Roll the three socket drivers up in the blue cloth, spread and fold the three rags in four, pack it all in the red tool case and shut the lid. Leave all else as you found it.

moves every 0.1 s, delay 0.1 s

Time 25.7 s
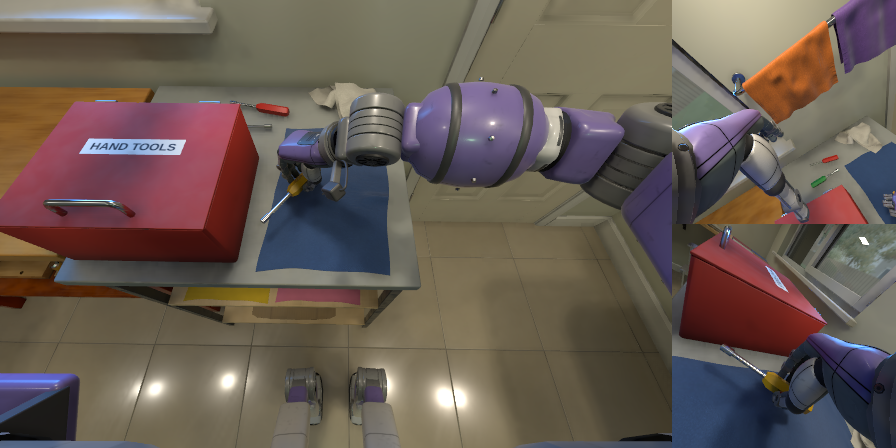C562 R480603329488599508419486557020t516531624i521565625m504565625r488564621e579554297 L443486351500600500500500400096t515512623i521394624m504394625r487393622e413496293 E500562

R513499495499516498500
R512499495499515498500
R511499495499514499500e501503498
R511500496498514499500
R511500496498514498500
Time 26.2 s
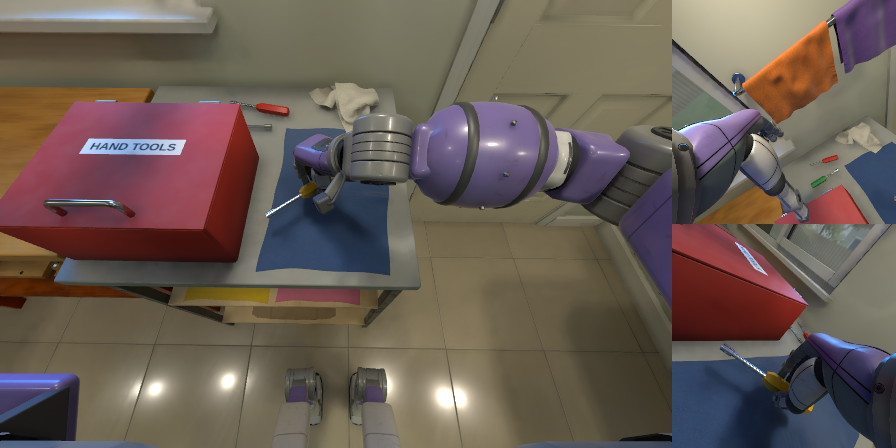C562 R487603326493599509438488577020t516531624i521565625m504565625r488564621e581557295 L443486351500600500500500400096t515512623i521394624m504394625r487393622e413496293 E500562

R511501495498514498500
R511502496498515498500
R511503496498516499500
R511503496498516499500
R512504495497517499500
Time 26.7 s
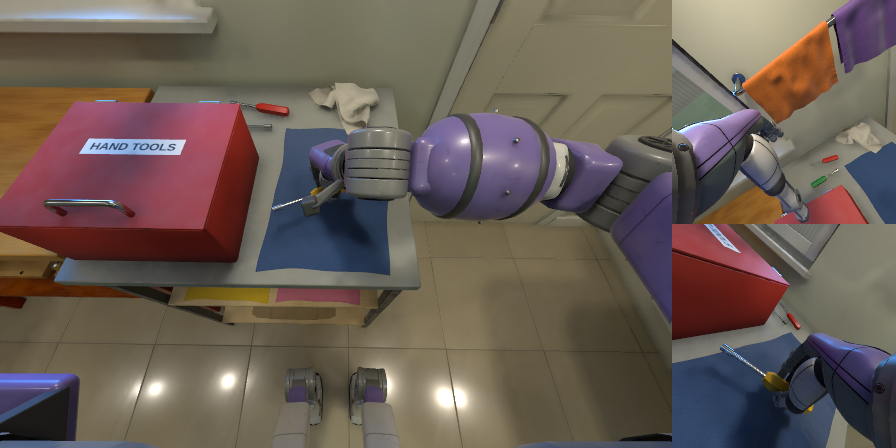C562 R493603324497600507460492591020t516531624i521565625m504565625r488564621e580560294 L443486351500600500500500400096t515512623i521394624m504394625r487393622e413496293 E500562

R512505495497517499500e495505500
R511506495497516499500
R510505496498514499500
R510506497498513499500
R508506497498511499500
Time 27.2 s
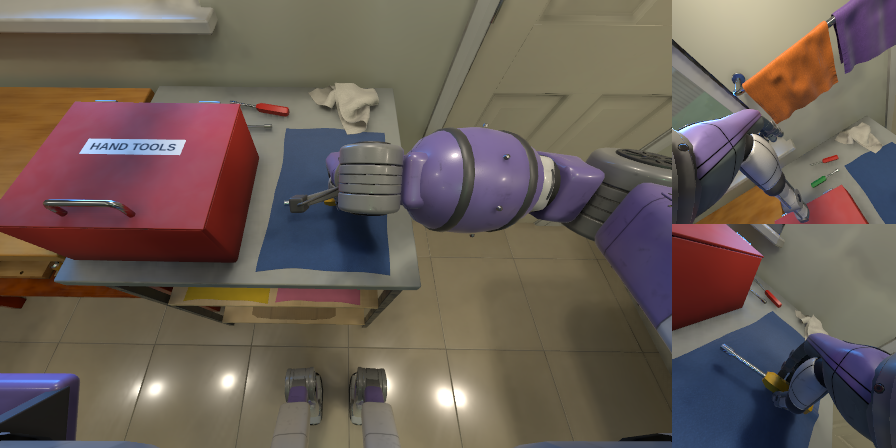C562 R499606321500600503488497599020t516531624i521565625m504565625r488564621e578564293 L443486351500600500500500400096t515512623i521394624m504394625r487393622e413496293 E500562

R507506497498509500500
R505506498499507500500
R503506499499505500500
R501507500
R500507500
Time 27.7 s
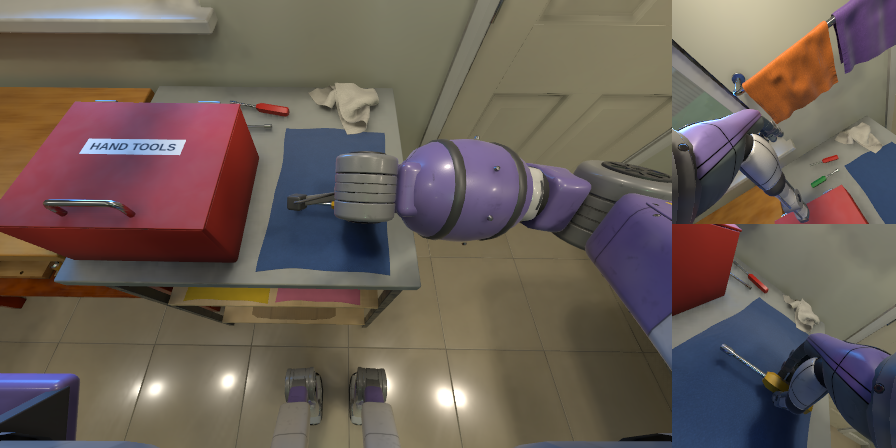C562 R502609320500600500504500600020t516531624i521565625m504565625r488564621e577567292 L443486351500600500500500400096t515512623i521394624m504394625r487393622e413496293 E500562

R500508500
R500508500
R500507500
R500505500
R500503500
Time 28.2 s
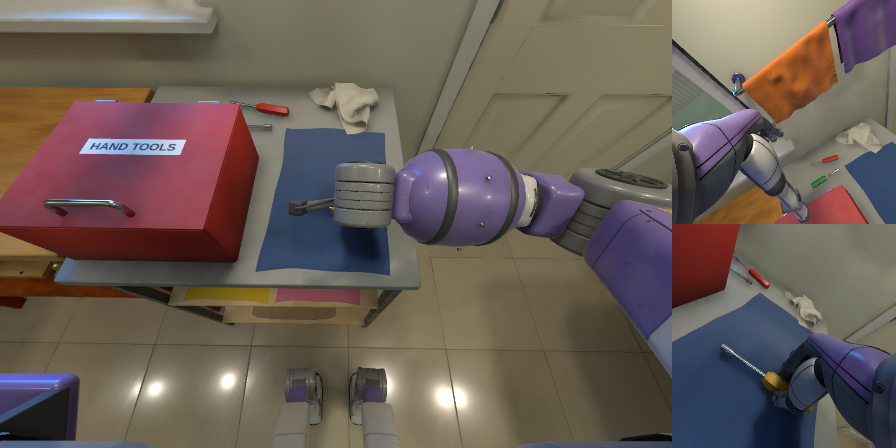C562 R502613320500600500504500600020t516531624i521565625m504565625r488564621e577569291 L443486351500600500500500400096t515512623i521394624m504394625r487393622e413496293 E500562

hold
hold
hold
Rt500508498i500494499m500498499r500499500
Rt499500500i500499500m500499500r500499500
Rt500499500i500501500m500501500r500501500
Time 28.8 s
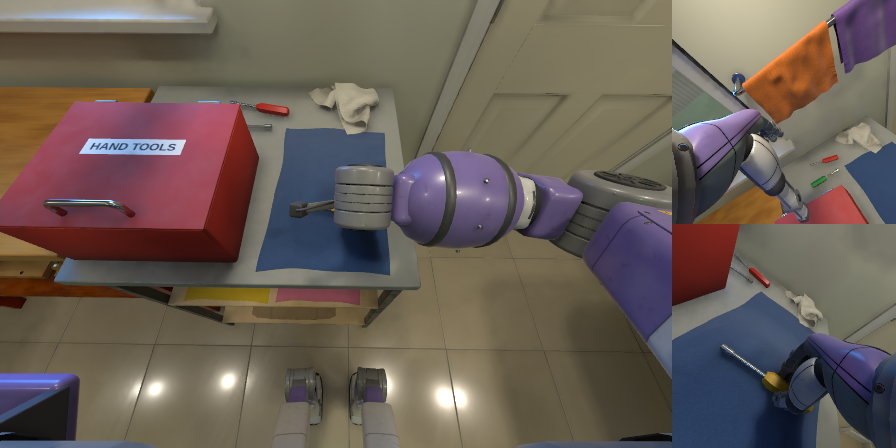C562 R502614320500600500504500600020t515530624i521565626m504566625r488564622e577569290 L443486351500600500500500400096t515512623i521394624m504394625r487393622e413496293 E500562

Rt500499500i500502500m500502500r500502500
Rt500499500i500503500m500503500r500503500
Rt500498500i500503500m500503500r500504500
Rt500493500i500505500m500505500r500507500
hold
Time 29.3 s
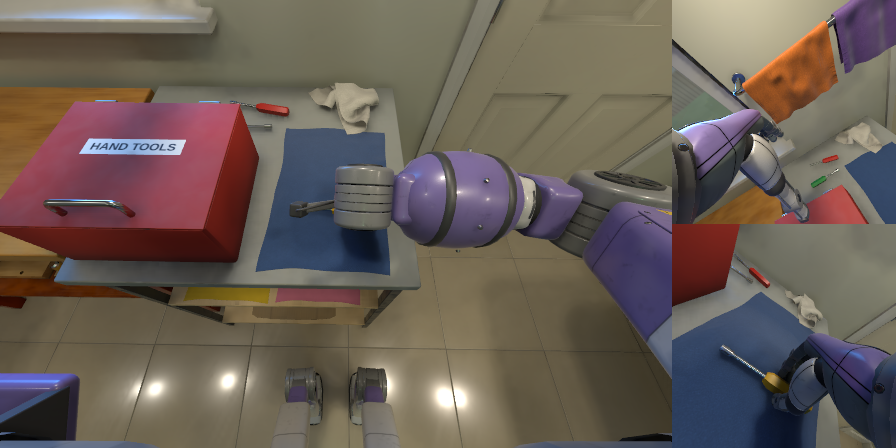C562 R502614320500600500504500600027t515527624i521569626m504569625r488568622e577569290 L443486351500600500500500400096t515512623i521394624m504394625r487393622e413496293 E500562

hold
hold
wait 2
R500495500e500495503
R501489499e500493505
R502484499e501492505
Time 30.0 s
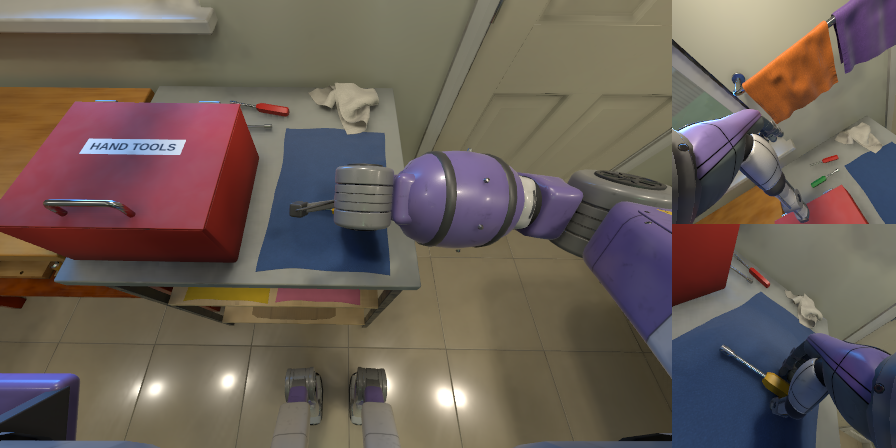C562 R502614320500600500504500600036t515522624i521573626m504572625r488573622e577569291 L443486351500600500500500400096t515512623i521394624m504394625r487393622e413496293 E500562

R502483499
R502482500
R504484499
R507486498
R511487498
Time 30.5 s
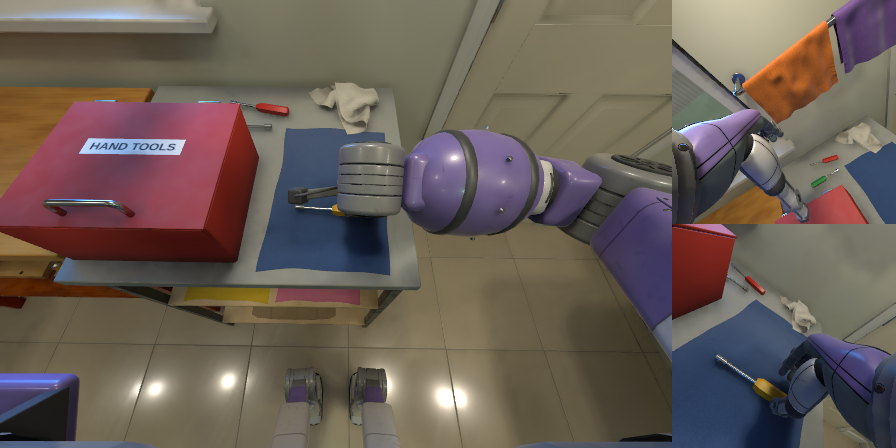C562 R504605320500600500504500600036t515522624i521573626m504572625r488573622e578565293 L443486351500600500500500400096t515512623i521394624m504394625r487393622e413496293 E500562

R519487497500499501500
R526488496500498502500t500499500
R532488495500498502500e537485481
R537489494500498503500i500501500m500501500r500501500e542481475
R541489494500498503500e546479467
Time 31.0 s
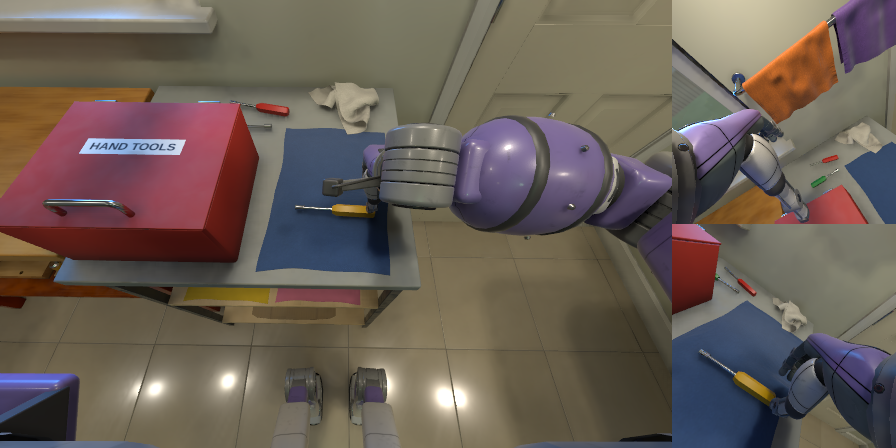C562 R514598318498600500502500600036t515521624i521573626m504572625r488573622e590560287 L443486351500600500500500400096t515512623i521394624m504394625r487393622e413496293 E500562

R544490493500497503500t500499500e547477459
R542490495500497503500e542474456
R527495498
R510498500
hold
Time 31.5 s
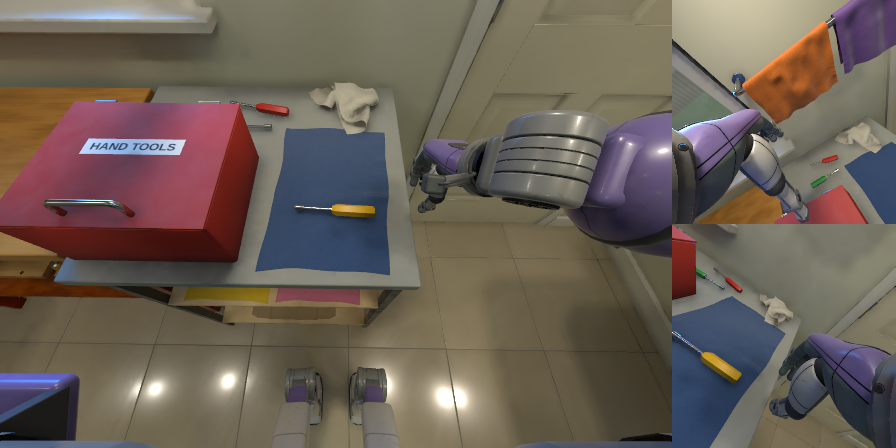C562 R534593316493600500498500600038t515520624i521573626m504573625r488574622e611549269 L443486351500600500500500400096t515512623i521394624m504394625r487393622e413496293 E500562

hold
hold
R503500502t500499500i500501500m500501500r500501500 L501508502r500502500e494504498
R506500505 L501518505500501500500t500494502i500503501m500502500r500504500e489507497
R507499506 L501525508500502500500t500498501i500502501r500502500e486512497
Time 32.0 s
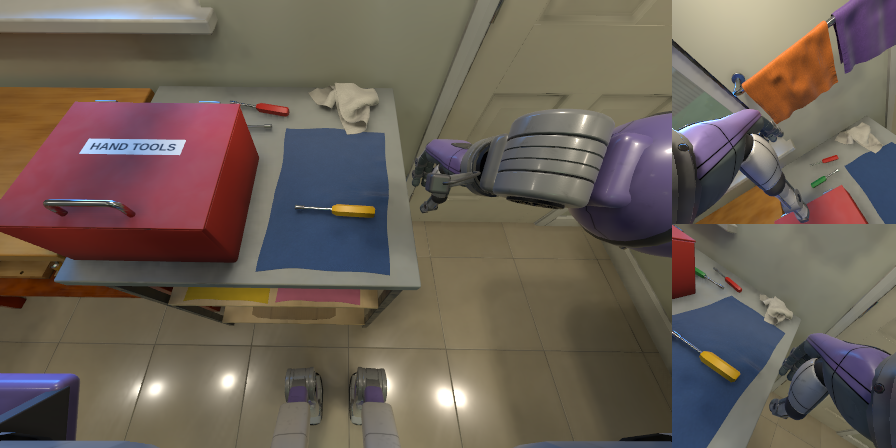C562 R535593316493600500498500600038t515520624i521574626m504573625r488574622e611548269 L443487352500600500500500400096t515512623i521394624m504394625r487394622e412497293 E500562

R508499506500500501500 L502528509500502500500t500494501i500503501r500504500e486512497
R509499507 L503529509500502500500t500485503i500509502m500507500e485509494
R510500507 L503533510500502500500t500496500i500504500m500505500r500505500e486514496
R510499507 L502533510500502499500i500501499m500505500r500503500e489517499
R510498508500500501500i500499500 L503536512500502499500t500504499i500495498m500504500r500504500
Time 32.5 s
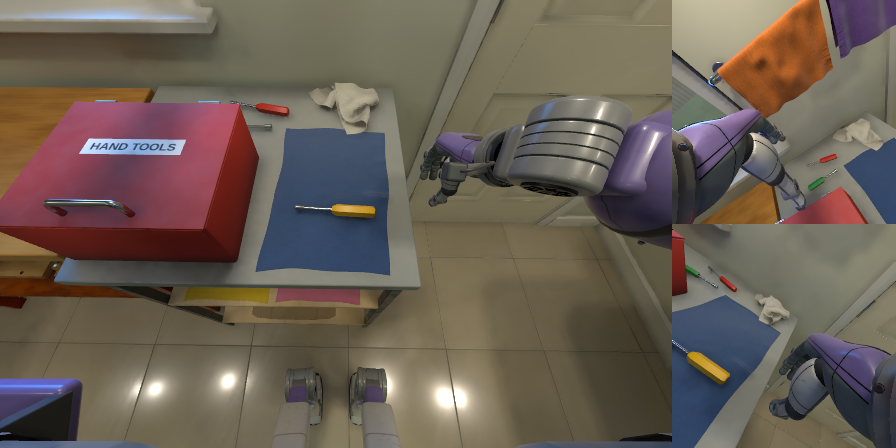C562 R539593319492600500498500600040t515520624i521574626m504574625r488575622e614546265 L444502356499600500497500400082t515500626i521405627m504400625r488400622e405503291 E500562

R510499508 L503539513500502500500i500495498r500503500
R511498508500500501500 L503538513500503500500i500498498m500505500r500505500
R510499508 L503539513500503500500t500500499i500502498
R510499508 L503539514500502500500t500498499i500492498m500505500r500505500
R509499507 L503540514500502500500t500497499
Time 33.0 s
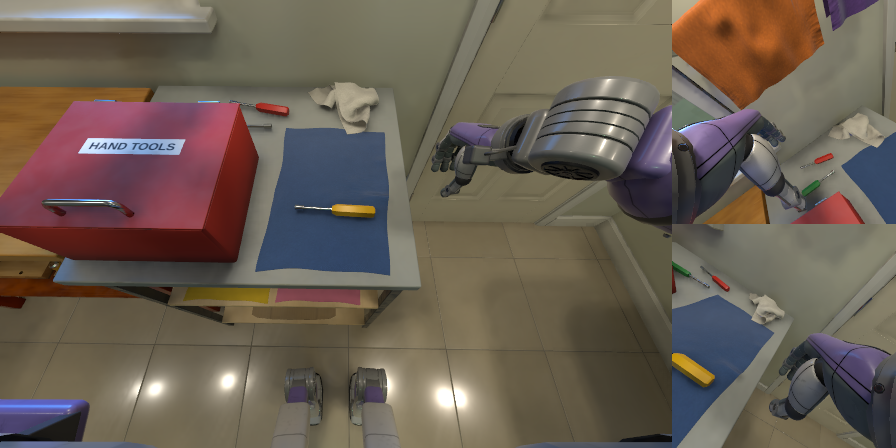C562 R544592323491600500498500600039t515519624i521573626m504574625r488575622e616543262 L446521363500600500492500400083t515503625i521405626m504406625r488406622e402513292 E500562

R509500507500500501500t500501500r500499500 L503540515500502500500t500496500m500505500r500504500
R508499507m500499500 L503540514500503500500t500495500m500503500r500503500e499517502
R508499506 L503539514t500494500m500504500r500504500e500517501
R507499506 L503539514501502500500e500517501
R507500505 L504537515501502499500t500495500m500504500r500504500e502516502
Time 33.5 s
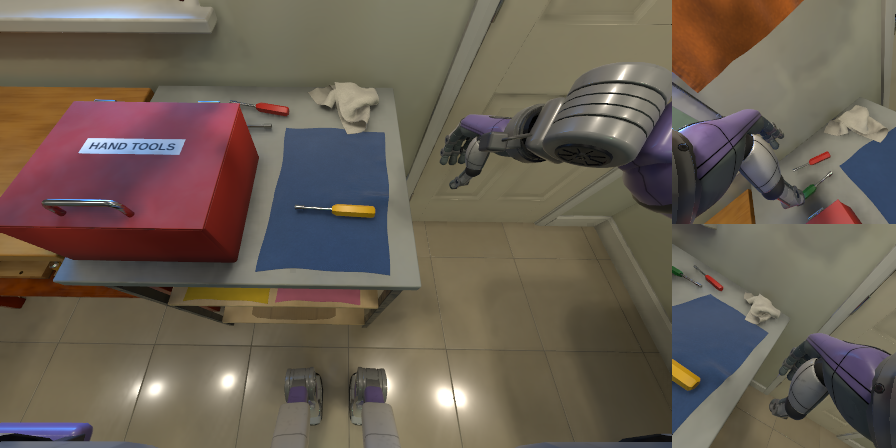C562 R549592327490599499498500600038t515520624i521573626m504574625r488574622e617542260 L447542370499600499488499401077t515497624i521397625m504412625r488411621e401524293 E500562

R505501504 L503537514500502500500i500501500m500501500r500497500
R504499504 L503533514500502500500t500490500i500505502m500503500r500497500
R503500503 L503535514500502500500t500499500i501500500r500503500
R503500503 L504535515t500496500i500503499m500504500r500505500
R503500503 L504535516500501500500i500508499r500505500
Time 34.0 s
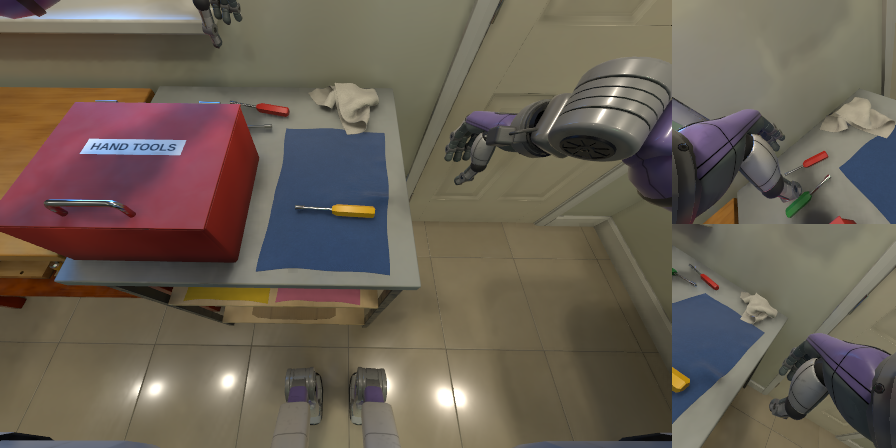C562 R551592329490599499498500600038t515520624i521573626m504573625r488574622e618541259 L449561378500600500485500401065t515488624i521401626m504416625r488412622e403532295 E500562

R503500502 L504535517500502500500t500497500i500510499m500504500r500505500
R503500502 L503536517501502500500i500510500
R502500502 L504537518501502500500t500497500i500511500m500503500r500505500
R502500502 L504536518i500502500m500501500r500502500e516512507
R502500502 L504535518500501500500t500489499i500504500m500504499r500502500e518510508
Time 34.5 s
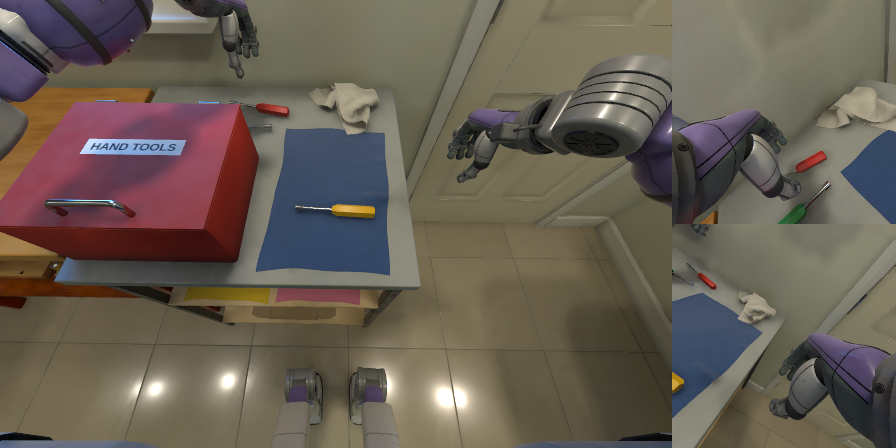C562 R553592330490599499498500600038t515520624i521573626m504573625r488574622e618541259 L451580387500600500482500402054t515486624i521415626m504421625r488420622e410541298 E500562

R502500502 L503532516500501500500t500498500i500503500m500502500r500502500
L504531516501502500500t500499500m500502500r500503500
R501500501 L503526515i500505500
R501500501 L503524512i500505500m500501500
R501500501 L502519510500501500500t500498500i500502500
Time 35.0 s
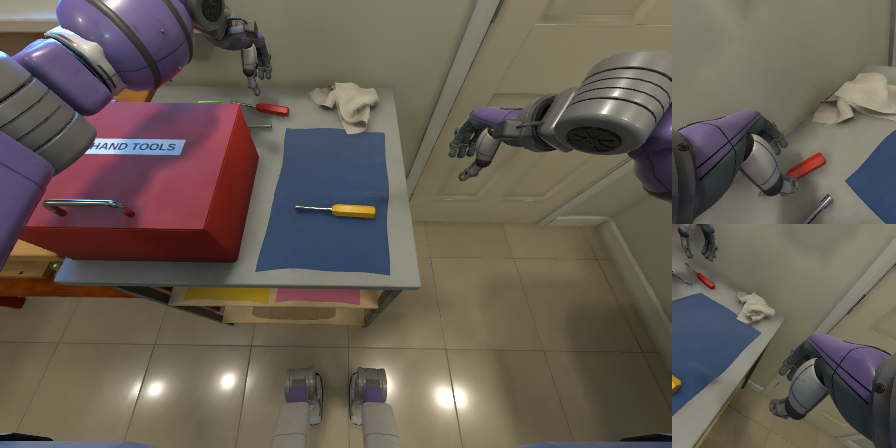C562 R553592331490599500498500600038t515520624i521573626m504573625r488574622e618541258 L453596395500600500479500402045t515482624i521420626m504424625r488423622e420546302 E500562

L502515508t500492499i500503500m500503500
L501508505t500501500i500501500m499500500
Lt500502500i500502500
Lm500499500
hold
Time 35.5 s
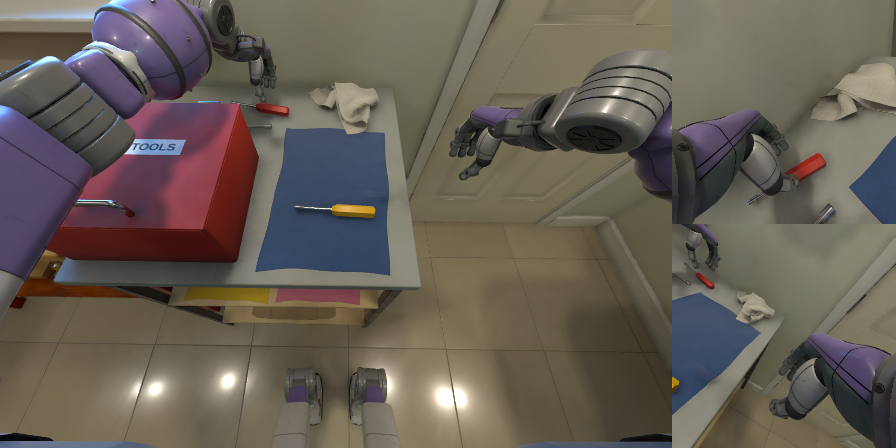C562 R554592331490599500498500600038t515520624i521573626m504573625r488574622e618541258 L454603399500600500478500402041t515480624i521424626m504425625r488424622e427548304 E500562

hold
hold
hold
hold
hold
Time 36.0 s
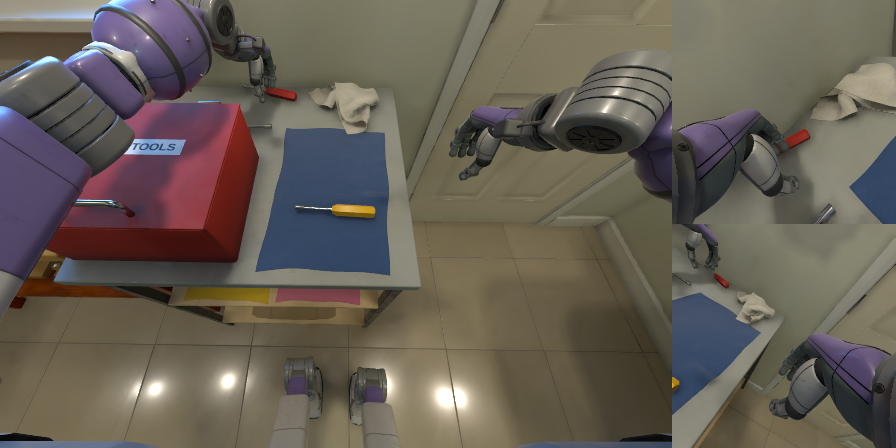C562 R554592331490599500498500600038t515520624i521573626m504573625r488574622e618541258 L454603399500600500478500402042t515482624i521425626m504424625r488424622e427548304 E500562

B507500500
B519500499
B529500499
B529500499
B518500500
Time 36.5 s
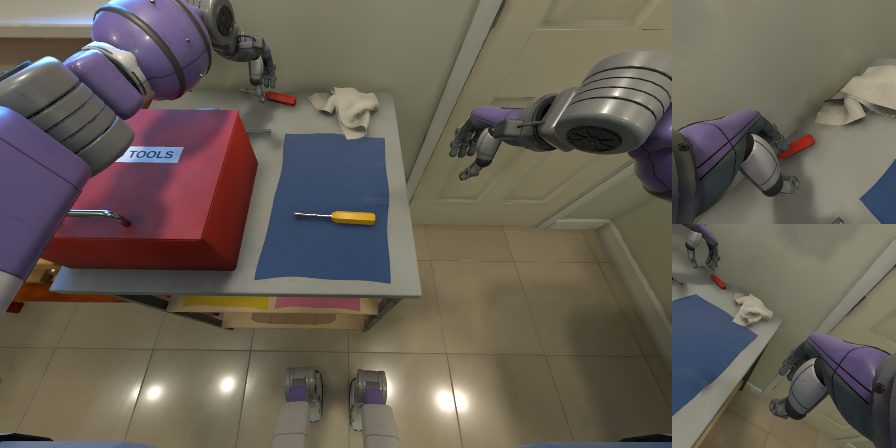C562 R554591331490599500498500600038t515520624i521573626m504573625r488574622e618541259 L454602399500600500478500402042t515482624i521425626m504424625r488424622e427548305 E500562

hold
hold
hold
hold
hold
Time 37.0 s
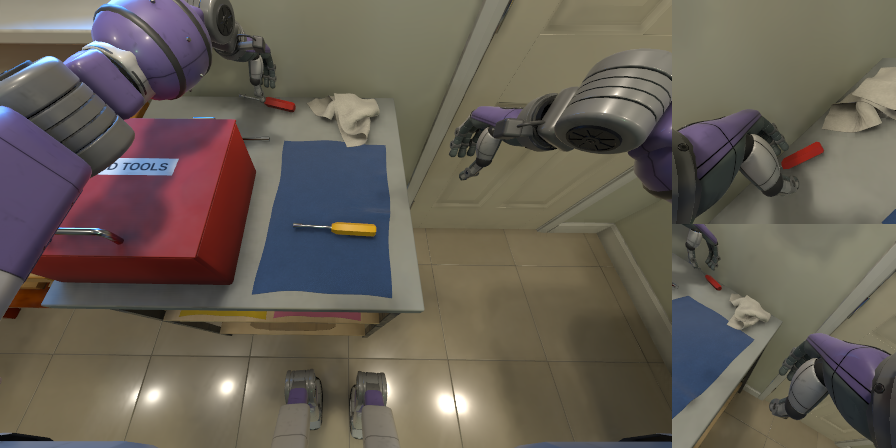C562 R554591331490599500498500600038t515520624i521573626m504573625r488574622e618541259 L454602399500600500478500402042t515482624i521425626m504424625r488424622e427548305 E500562

hold
hold
L503502502503502499500
L506504505506505499500
L507507506507507498500
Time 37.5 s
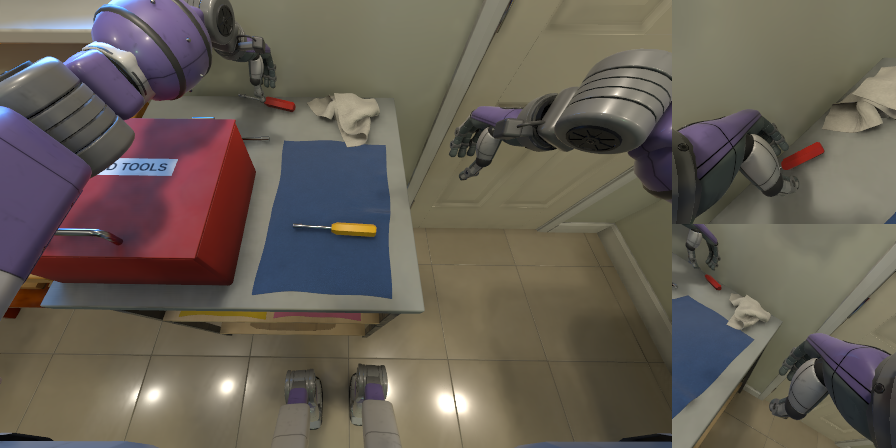C562 R554592331490599500498500600038t515520624i521573626m504573625r488574622e618541259 L454603399501600501477502403042t515482624i521425626m504424625r488424622e427548304 E500562

L507507506507507498500
L506509506506505498500
L505509505505504498500
L502511503
L501512502t500499500i500501500r500501500
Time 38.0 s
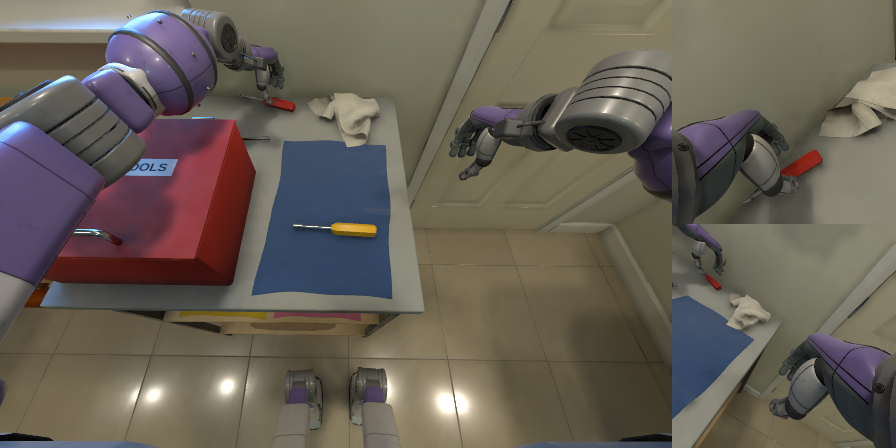C562 R554592331490599500498500600038t515520624i521573626m504573625r488574622e618541258 L457607402504599512468513406042t515482624i521425626m504424625r488424622e429552303 E500562

L500511502m500501500
L500512502t500500501m500499500
L501511501t500499500m500501500
L500510501
hold
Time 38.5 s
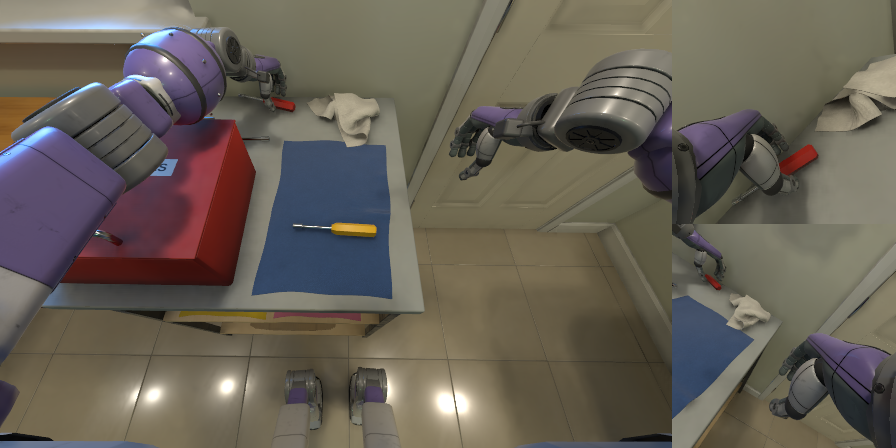C562 R554592331490599500498500600038t515520624i521573626m504573625r488574622e618541258 L458613403505599513467514407041t515481625i521426626m504424625r488425622e434554304 E500562

hold
L500500500t500501500
hold
Lt500499500i500502500m500502500r500502500
Lt500495500i500503500m500501500
L500500501t500498500m500502500
Lt500499500i500502500m500501500r500503500
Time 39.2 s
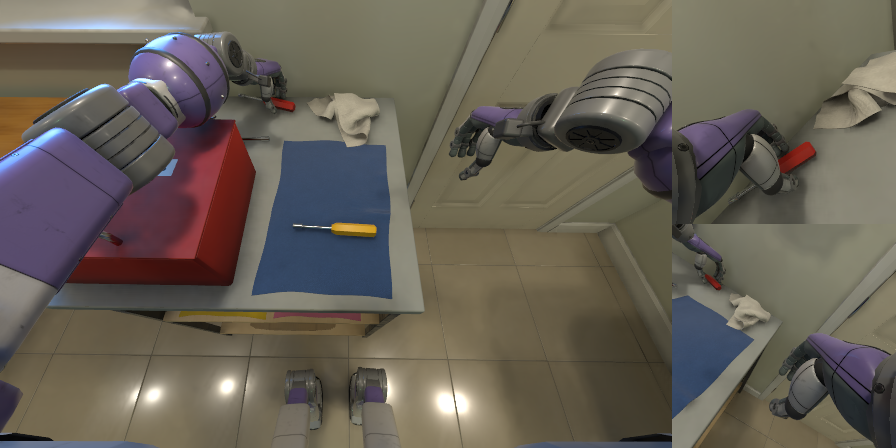C562 R554592331490599500498500600038t515520624i521573626m504573625r488574622e618541258 L458614403505599513467514407036t515478624i521428626m504427625r488426622e435554304 E500562

L501500502t500493499i500505499m500503500
L500501501t500499500i500501500m499500500
Lt500495499i500503499m500501499r500503500
Lt500501500i501500500m500502500
L500500501t500498500i500502500m500501500
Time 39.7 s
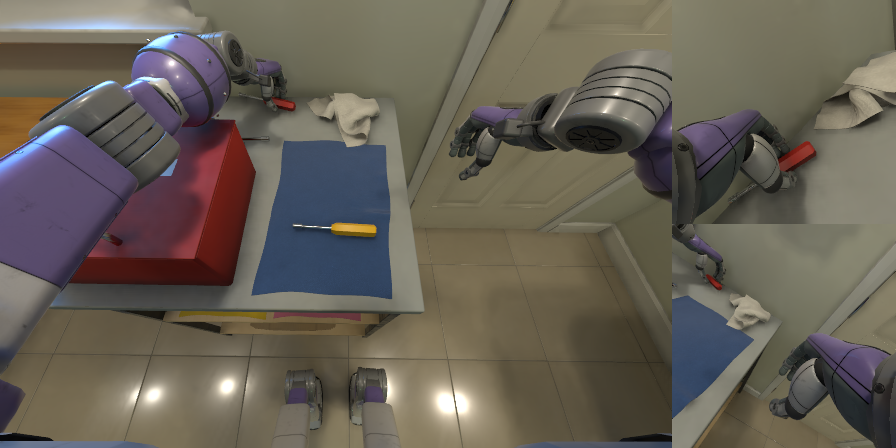C562 R554592331490599499498500600038t515520624i521573626m504573625r488574622e618541258 L458614404505599513467514407029t515474624i521432625m504429625r488430622e437554304 E500562

Lt500492499i500504500m500502500
Lt501485496i499508498m500504499
L500500500t500501500i500499500m500500501
Lt500506501i500498500m500501500
Lt500508502i500498501m500500501
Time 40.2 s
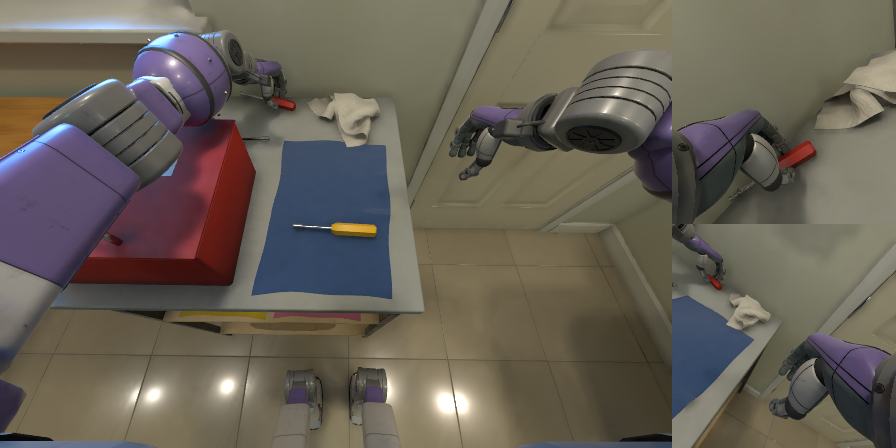C562 R554592331490599499498500600038t515520624i521573626m504573625r488574622e618541258 L458614404505599513467514407023t515470623i521433625m504431625r488431622e438554304 E500562

Lt500504501
hold
Lt500499500
hold
Lt500494500i500507500m500506500r500505500
hold
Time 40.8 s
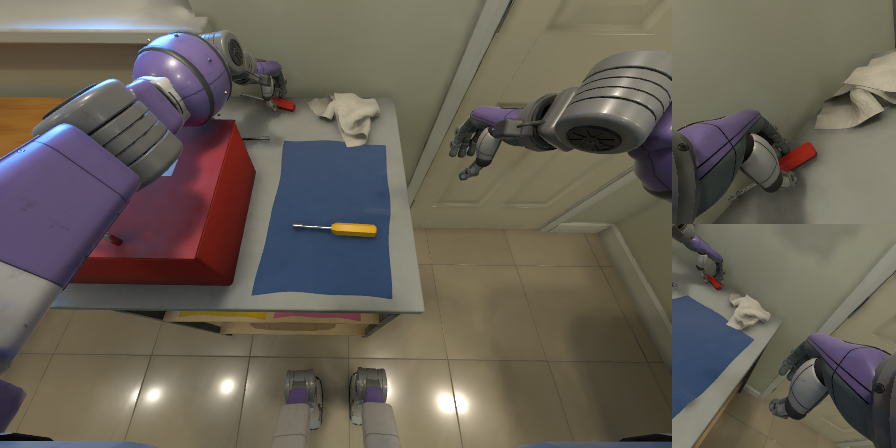C562 R554592331490599500498500600038t515520624i521573626m504573625r488574622e618541258 L458614404505599513467514407028t515475625i521431626m504432626r488431622e438554304 E500562

Lt500495500i500508500m500506500r500505500
Lt500497499i500504499m500502499r500506500
Lt501490497i500507497m500503498r500506500
Lt501483495i500509497m500504498
Lt501480494i500510497r500502499
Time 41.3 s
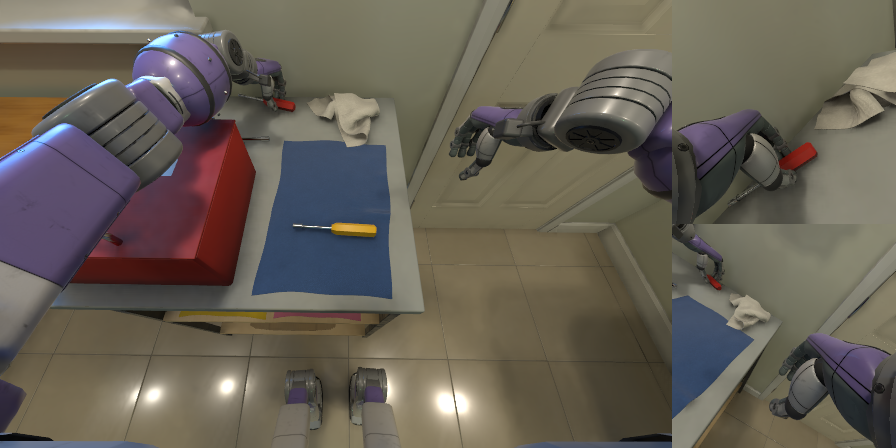C562 R554592331490599499498500600038t515520624i521573626m504573625r488574622e618541258 L458614404505599513467514407021t516473625i521437626m504437625r488439622e438554304 E500562

Lr500503499
Li499511496
Lm501504498r500503499
hold
L501495499
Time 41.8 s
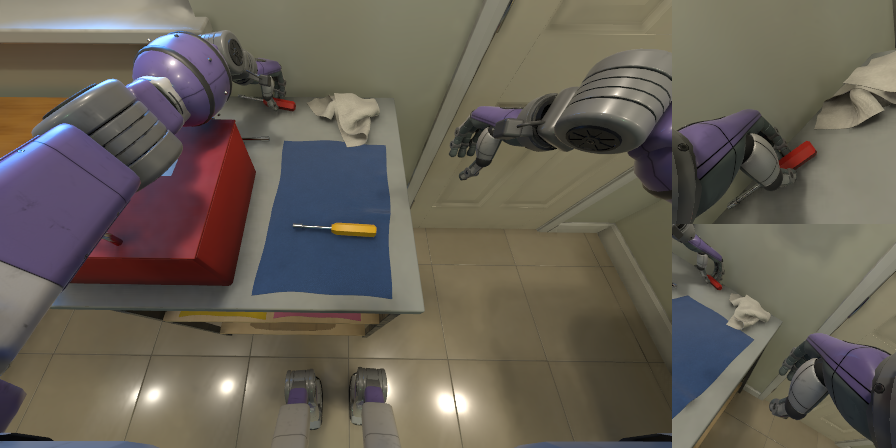C562 R554592331490599500498500600038t515520624i521573626m504573625r488574622e618541258 L458614404505599513467514407020t516471624i520437626m504437625r487439622e438554304 E500562

L502486497
L504477494499499500500
L506472491498498501500
L509473489498498501500
L510478488498498501500
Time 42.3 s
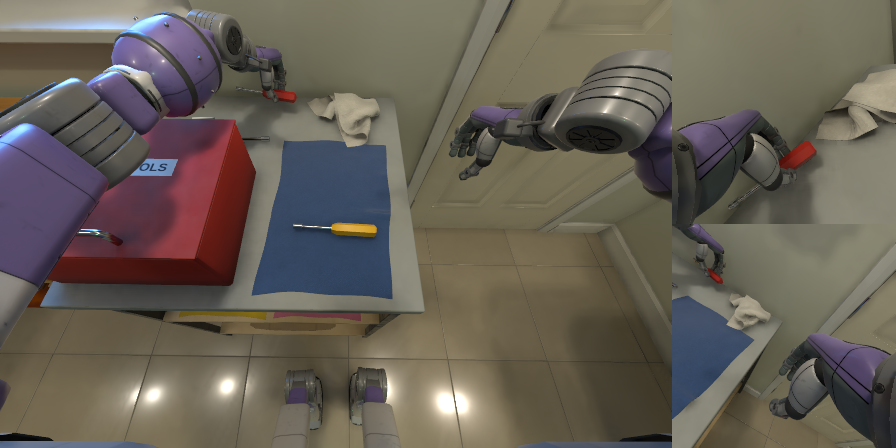C562 R554592331490599500498500600038t515520624i521573626m504573625r488574622e618541258 L460605401504599511469512406020t516472624i520437626m504437625r487439622e429552303 E500562

L513485487498498500500e486493498
L517490486498498500500e490495498
L522495484498498500500t499482495i500511497m500503499r501503499e495498499
L528496483499498500500
L532497481499498500500
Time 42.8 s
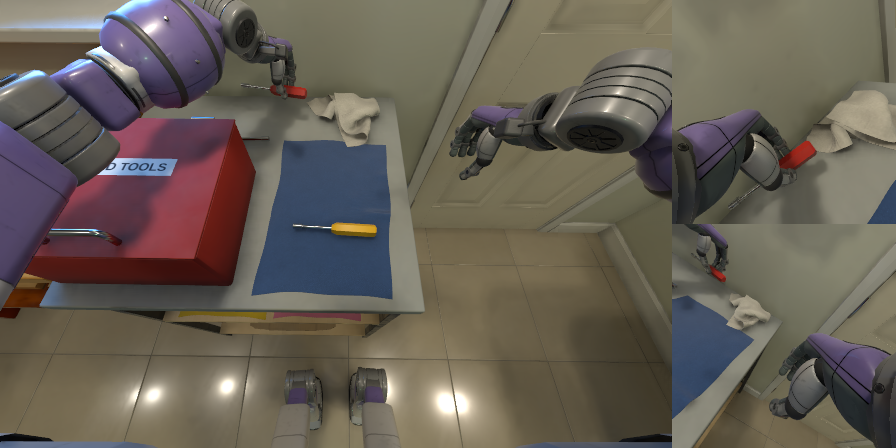C562 R554591331490599500498500600038t515520624i521573626m504573625r488574622e618541258 L469599394503600509472509404020t516471624i521437626m504437625r488439622e423550302 E500562

L534498479498498500500
L535498477498498501500
L535498476498497501500
L532498475
L526499474498498500500
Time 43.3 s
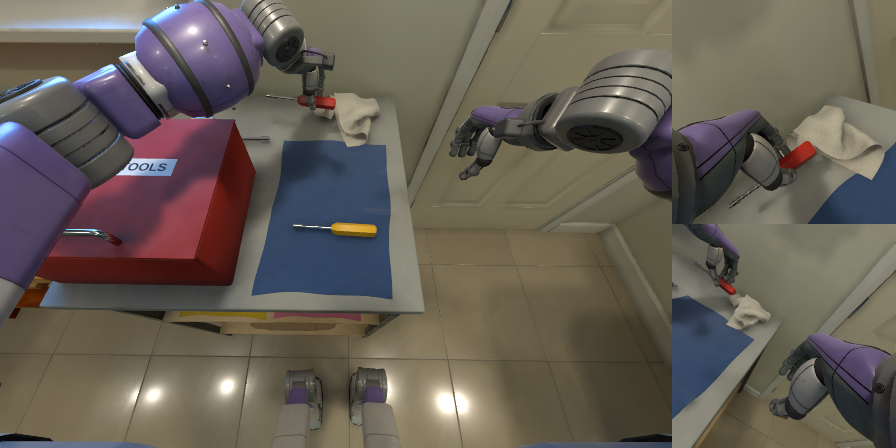C562 R554591331490599499498500600038t515520624i521573626m504573625r488574622e618541258 L486598382501600506477507403020t516471624i521437626m504437625r488439622e425551302 E500562

L520500472498498500500
L516501470498498500500e498502498
L513501466498498500500e495502497
L512502461498497500500e494504496
L510505458498497501500
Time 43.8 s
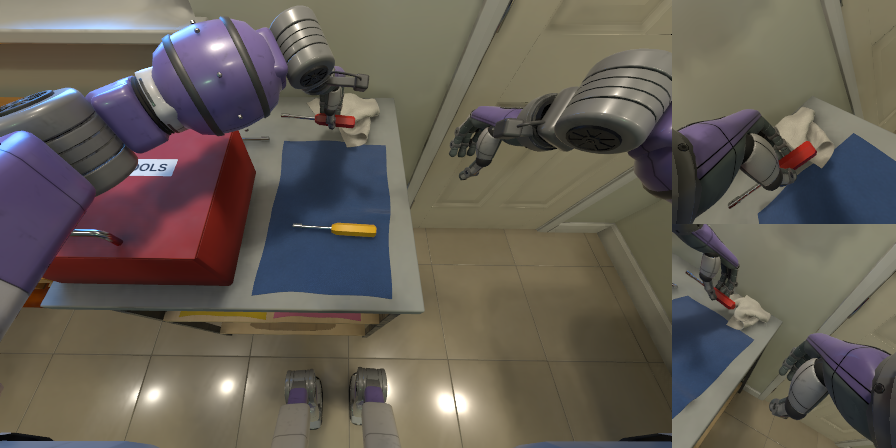C562 R554592331490599499498500600038t515520624i521573626m504573625r488574622e618541258 L496598366501600504481504402020t516471624i521437626m504437625r488439622e425553302 E500562

L510505456498498501500
L509505455498498500500
L509506456498498500500
L508507457498498501500e500508497
L507507460499498501500e502507498
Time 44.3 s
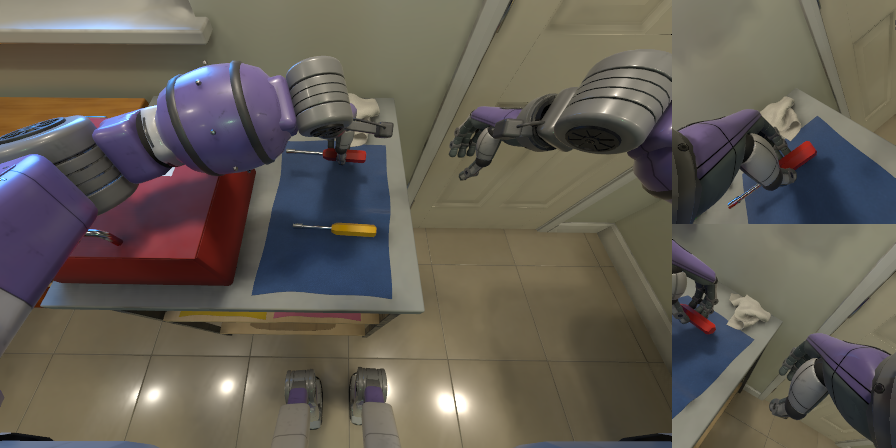C562 R554592331490599499498500600038t515520624i521573626m504573625r488574622e618541258 L501601343501600501485502401020t516471624i521437626m504437625r488439622e423559299 E500562

L506506465499498500500
L506506471
L505507477
L505508480m500502500r500504498
L505507484
